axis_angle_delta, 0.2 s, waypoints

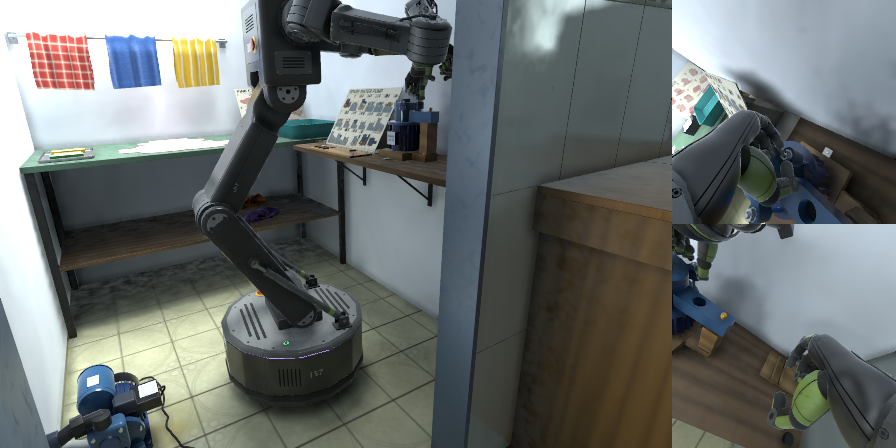R 473 -185 1036, 0 0 -100, 99 14 0, 23, tips 17 21 106, 17 73 107, 6 44 74, -10 40 66, -21 39 60. L 578 82 969, 0 0 -100, -36 -93 0, 10, tips 18 -29 106, 17 -65 108, 7 -43 74, -9 -40 66, -21 -39 59. Base. Camera -329 -1296 1027, 35 88 -32, 93 -38 -3

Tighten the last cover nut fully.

right position: 0.0 -0.1 0.0; gripper: 2.4; thumb: 0.0 0.0 0.0; index: 0.0 0.1 0.0; middle: 0.0 0.0 0.0; ring: 0.0 0.0 0.0; little: 0.0 0.0 0.0
left position: 0.1 0.0 -0.1; gripper: 1.1; thumb: 0.0 0.0 0.0; index: 0.0 0.0 0.0; middle: 0.0 0.0 0.0; ring: 0.0 0.0 0.0; little: 0.0 0.0 0.0
base: 0.0 0.0 0.0
